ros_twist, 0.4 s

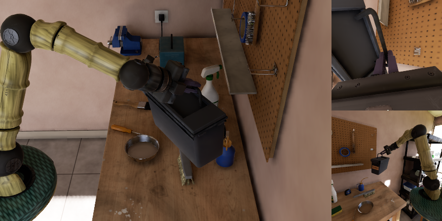R 544 -330 550, 84 -19 -51, 50 -11 86, 8. Camera -158 -929 1199, 54 56 -62, 71 -71 -2

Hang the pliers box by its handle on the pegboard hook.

twist: {linear: {x: 0.036, y: -0.045, z: 0.085}, angular: {x: 0.00, y: -0.01, z: -0.70}}
gripper: {position: 0.000}
